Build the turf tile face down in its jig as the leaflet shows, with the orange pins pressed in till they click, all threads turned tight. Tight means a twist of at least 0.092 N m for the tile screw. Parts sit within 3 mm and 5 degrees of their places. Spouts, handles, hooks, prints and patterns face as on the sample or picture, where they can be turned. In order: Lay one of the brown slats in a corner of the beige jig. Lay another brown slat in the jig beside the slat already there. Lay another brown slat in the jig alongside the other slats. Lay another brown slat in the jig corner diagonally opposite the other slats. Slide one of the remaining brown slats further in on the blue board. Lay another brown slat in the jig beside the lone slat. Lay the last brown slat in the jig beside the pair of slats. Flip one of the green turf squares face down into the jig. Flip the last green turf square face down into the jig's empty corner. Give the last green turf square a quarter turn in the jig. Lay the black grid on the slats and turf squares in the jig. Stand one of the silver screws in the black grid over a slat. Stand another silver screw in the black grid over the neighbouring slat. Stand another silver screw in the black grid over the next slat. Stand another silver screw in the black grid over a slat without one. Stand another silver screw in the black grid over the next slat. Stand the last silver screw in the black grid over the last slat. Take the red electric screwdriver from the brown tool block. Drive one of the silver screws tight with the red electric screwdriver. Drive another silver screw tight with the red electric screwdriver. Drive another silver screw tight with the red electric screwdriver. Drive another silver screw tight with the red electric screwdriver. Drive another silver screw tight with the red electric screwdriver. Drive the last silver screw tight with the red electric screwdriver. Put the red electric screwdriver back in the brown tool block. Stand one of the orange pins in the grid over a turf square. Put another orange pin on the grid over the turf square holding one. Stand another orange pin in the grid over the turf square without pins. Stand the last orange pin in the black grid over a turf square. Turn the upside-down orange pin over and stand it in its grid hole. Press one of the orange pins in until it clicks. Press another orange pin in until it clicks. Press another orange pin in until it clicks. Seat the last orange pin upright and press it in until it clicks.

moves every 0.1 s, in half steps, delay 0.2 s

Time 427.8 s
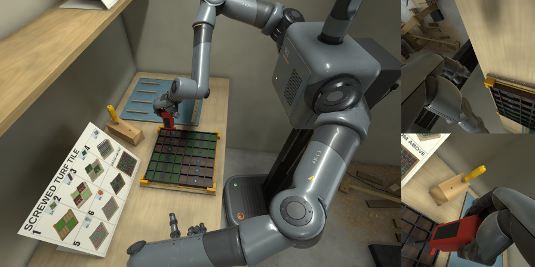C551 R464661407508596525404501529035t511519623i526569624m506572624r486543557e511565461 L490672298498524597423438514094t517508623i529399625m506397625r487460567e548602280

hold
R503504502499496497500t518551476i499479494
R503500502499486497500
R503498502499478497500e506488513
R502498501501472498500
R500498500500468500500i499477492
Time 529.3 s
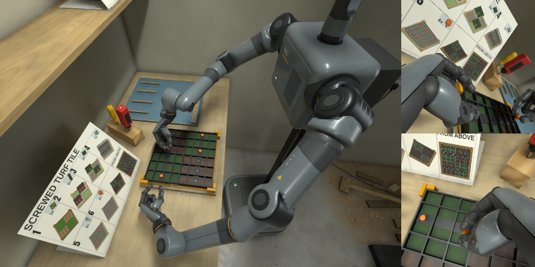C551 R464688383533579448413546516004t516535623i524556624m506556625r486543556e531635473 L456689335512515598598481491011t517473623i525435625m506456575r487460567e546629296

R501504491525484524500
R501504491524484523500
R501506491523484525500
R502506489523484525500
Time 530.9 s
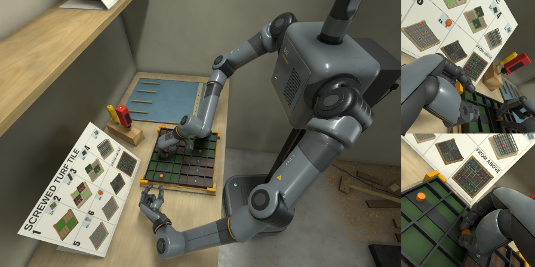C551 R463700379494600500400494492004t516535623i524556624m506555625r486543556e528635463 L457689335512515598598481491011t517473623i525435625m506456575r487460567e546629296

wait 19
Rt502514496i500495498m500489494
hold
hold
hold
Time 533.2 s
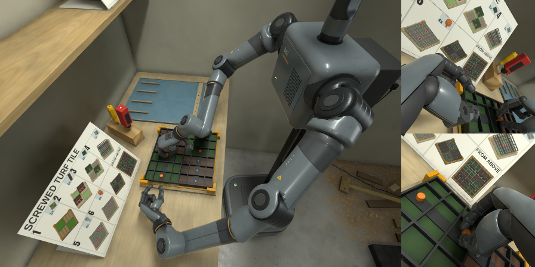C551 R463700379494600500400494492004t517535623i524556624m506555624r486543556e528635463 L457689335512515598598481491011t517473623i525435625m506456575r487460567e546629296

hold
hold
hold
hold
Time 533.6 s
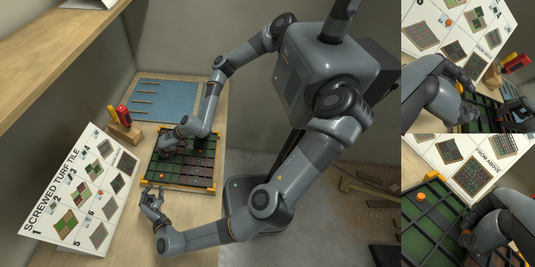C551 R463700379494600500400494492004t518535624i524556624m506554624r486543556e528635463 L457689335512515598598481491011t517473623i525435625m506456575r487460567e546629296

hold
hold
hold
Rt500515495m500491495
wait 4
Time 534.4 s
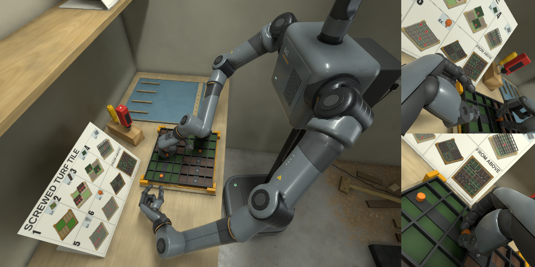C551 R463700379494600500400494492004t517535624i524556624m506554624r486543556e528635463 L457689335512515598598481491011t517473623i525435625m506456575r487460567e546629296

hold
Rt499514495
Rt499510497i500497499m500493497
hold
R500502500
R497506501499500495500
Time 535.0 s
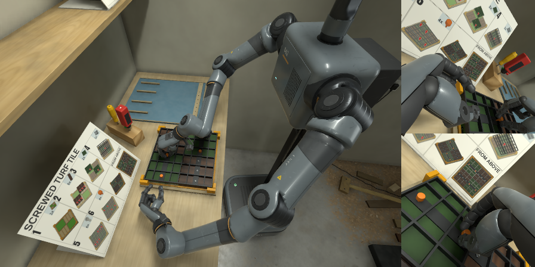C551 R463700379494600500400494492004t517535624i524556624m506554624r486543556e528635463 L457689335512515598598481491011t517473623i525435625m506456575r487460567e546629296

R495510501500500488500
R492510502502500489500
R493510500501500491500
R497508501
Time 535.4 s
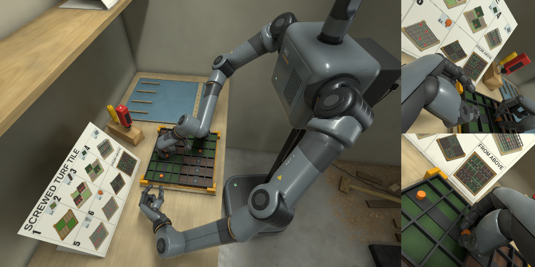C551 R463702379499600500400499492005t517534624i524557624m506555624r486543556e527635462 L457689335512515598598481491011t517473623i525435625m506456575r487460567e546629296

R500506500500500500500
R500506500
R500506500
Rt500512496m500492496
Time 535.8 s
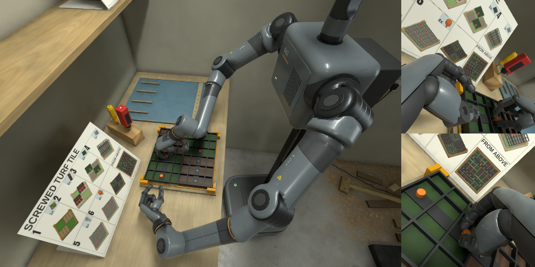C551 R462703379501600500400501492005t517534624i524557624m506555624r486543556e527634461 L457689335512515598598481491011t517473623i525435625m506456575r487460567e546629296

Rt500513496i500496499
Rt500515495i500495498m500491495
hold
R502504501t501519493i499492497m500489494
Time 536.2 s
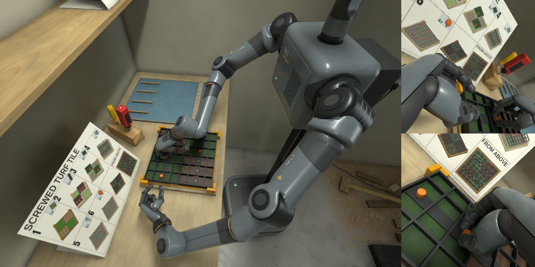C551 R462703379501600500400501492004t517535623i524557624m506555624r486543556e527635461 L457689335512515598598481491011t517473623i525435625m506456575r487460567e546629296

R502506501t502524490i499490496m500487493
R502508501
R502510501t502524490
R502510501
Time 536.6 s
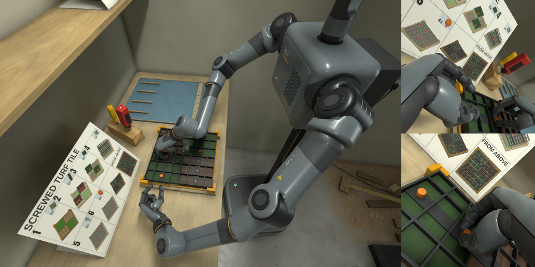C551 R462704379501600500400501492003t517536623i524556624m506554624r486543556e527635461 L457689335512515598598481491011t517473623i525435625m506456575r487460567e546629296

R502512501
R502514501
hold
hold
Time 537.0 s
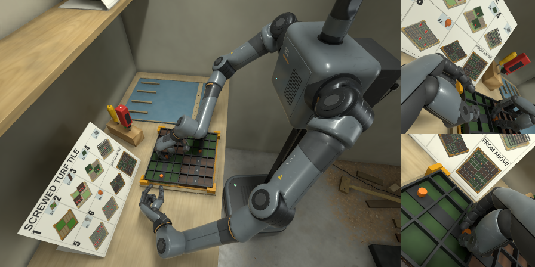C551 R462704379501600500400501492003t517536623i524556624m506554624r486543556e527635460 L457689335512515598598481491011t517473623i525435625m506456575r487460567e546629296

R501504503
hold
hold
Rt501515495i499493498m500491496 L506496485497500501500
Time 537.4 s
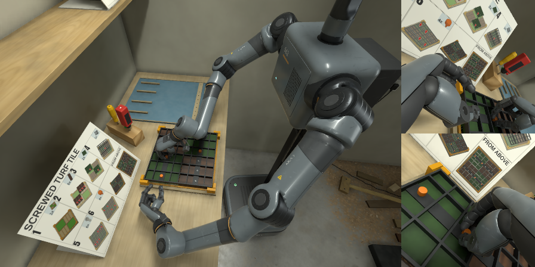C551 R462705379501600500400501492003t517536623i524557624m506554624r486543556e527635460 L457689335512515598598481491011t517473623i525435625m506456575r487460567e546629296

Rt500504499i500498500m500498499 L515492467495500501500
Rt500499500i500501500m500501500 L523486440490500501500
R502504501t500499500i500501500m500501500 L532482421487500502500
Rt500498500i500502500m500502500 L537478413486500501500
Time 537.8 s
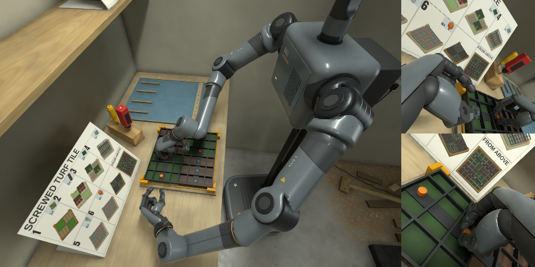C551 R462704379501600500400501492004t517535623i524557624m506555624r486543556e527635460 L458688332512517598598481491011t517473623i525435625m506456575r487460567e548628293

R502502501t500498500i500502500m500502500 L539478412486502501500
Rt500493500i501507500m500510500r500499502 L539478412487502502500
Rt500493500i501510500m500512500r500499505 L538478414487500502500
R500498500i501511500m500511500r500500506 L537478413486500501500
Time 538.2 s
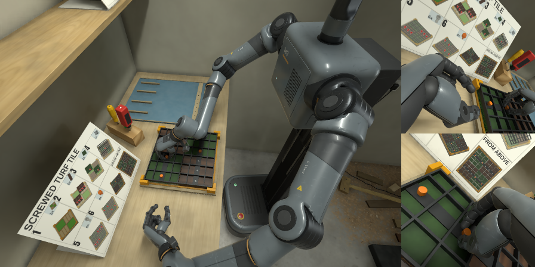C551 R462705379501600500400501492009t517533623i525560624m506557624r486543556e527635460 L467684311512528595598481493011t517473623i525435625m506456575r487460567e555620283

R500494500i501508500m500504500r500499505e494492503 L536480417486500501500
R500484500i500501500r500499505 L528484435490500501500
R499476502i500497500m500498500 L520488458495502501500
R499472502r500499503 L509494480
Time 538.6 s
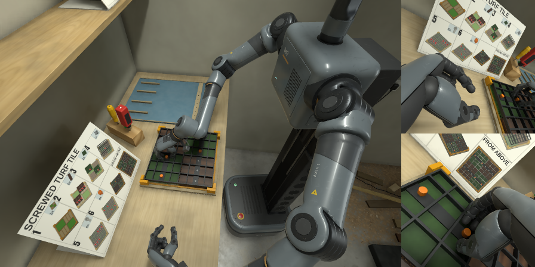C551 R463704379501600500400501492027t517526623i526571624m506569624r487542562e527634461 L474680292511538592598482496011t517473623i525435625m506456575r487460567e561613277

R500470500r500499502
R500480500 L500500500498500499500
L500500500
hold
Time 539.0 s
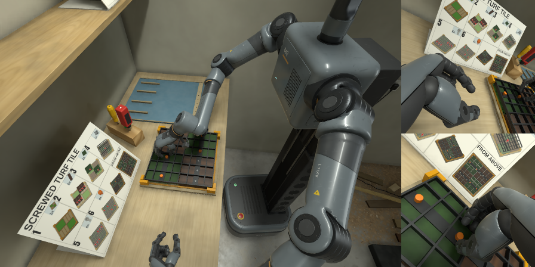C551 R462698379501600500400501492025t517526623i525567624m506567624r487540566e526633462 L476679288512539591598482495011t517473623i525435625m506456575r487460567e562612276

hold
Rt504502500i500504501m500501501
Rt528515498i502524501m500512503r500499507
Rt547534486i505548493m500542503r500509533
Rt547551469i507562478m500571488r497550552
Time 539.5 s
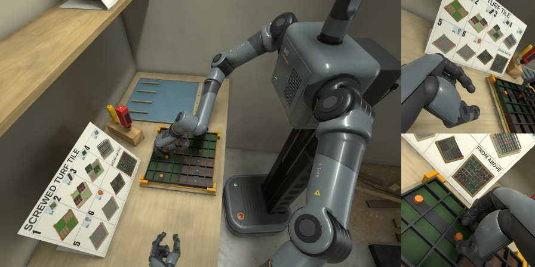C551 R462698379501600500400501493025t518526623i525568625m506567624r487540566e526633463 L476679288512540591598482495011t517473623i525435625m506456575r487460567e562612276

Rt522559457i505549475m500568477r492593532
Rt496548463i503529479m500541478r492592501
Rt487528479m500516488
Rt491509495i500497502m500503498
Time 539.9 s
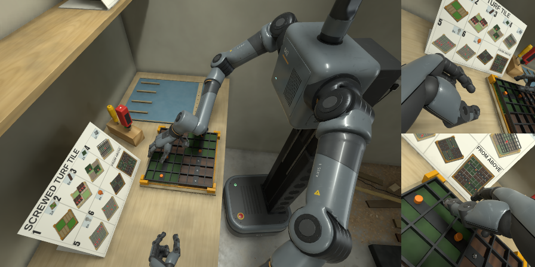C551 R462698379501600500400501493041t573574597i532630609m506633618r484583620e526633462 L476679288512540591598482495011t517473623i525435625m506456575r487460567e562612276

Rt498496505i496462519m500480513r501495504
Rt497483515i492417506m500423515r505447518
Rt488474521i492410466m500396478r508405494
Rt477470520i496441447m500418444r507411454
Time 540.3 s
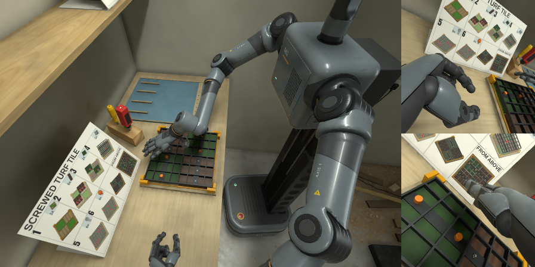C551 R462698379501600500400501492022t562599578i532630607m506645610r479638603e526633462 L476679288512540591598482495011t517473623i525435625m506456575r487460567e562612276

Rt482478514r503449444
Rt487488505
Rt494496501m500500492
Rt498499499i500500498m500500497r500500494
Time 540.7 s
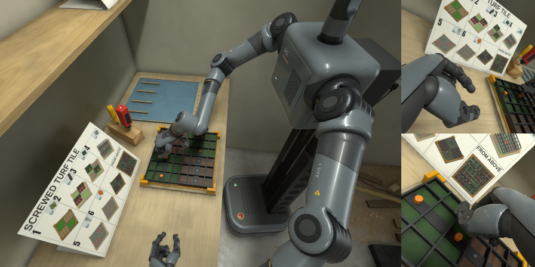C551 R462698379501600500400501492000t544570601i525542569m506540573r487537575e526633462 L476679288512540591598482495011t517473623i525435625m506456575r487460567e562612276

R501502505t498500498r500501495
R506506510501496503500t498500500
R512514523499494506500
R519522534499490509500
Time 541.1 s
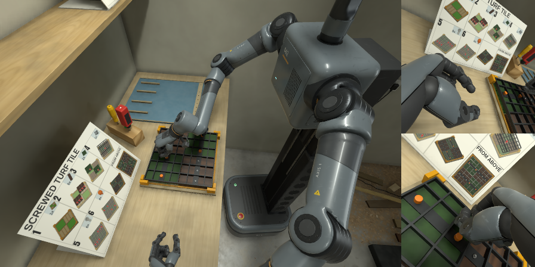C551 R462698380501600500400501493000t539565602i525542566m506540565r487537561e526633463 L476679288512540591598482495011t517473623i525435625m506456575r487460567e562612276

R517522538499490509500
R515516527499492506500
R510510515500494504500
hold
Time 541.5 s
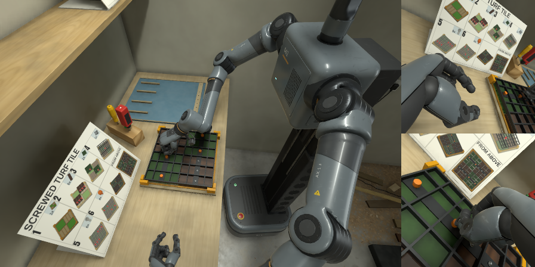C551 R466702386496600500401496486000t538564602i525542565m506540565r487537560e529634470 L476679288512540591598482495011t517473623i525435625m506456575r487460567e562612276

R500500500500500500500
R500500500
hold
R498504499
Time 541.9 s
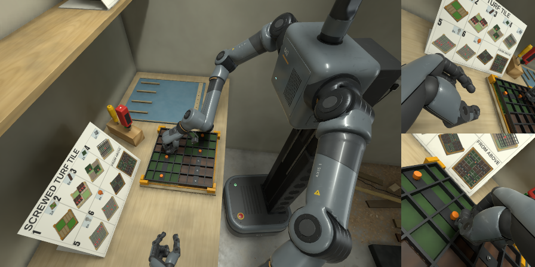C551 R467703388494600499402494484000t538564602i525542565m506540565r487537560e531635473 L476679288512540591598482495011t517473623i525435625m506456575r487460567e562612276

R495510493
R494516487e495500485
R495520488
R498520492
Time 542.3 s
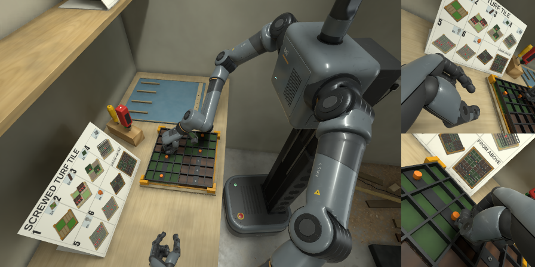C551 R466704387494600499401494484000t538564602i525542565m506540565r487537560e531635472 L476679288512540591598482495011t517473623i525435625m506456575r487460567e562612276

R503520499
R505522503
R505528503t498499502 L499500502
R505534503t498497503i500500499
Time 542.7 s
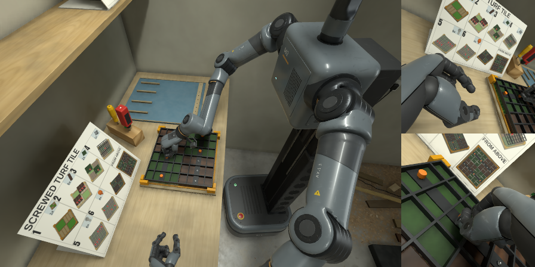C551 R466707385494600499402493484000t538566600i525543565m506540565r487537560e530636469 L476679288512540591598482495011t517473623i525435625m506456575r487460567e562612276

R505538503
R506542506
R505544507t498495507
R501538505t498494508
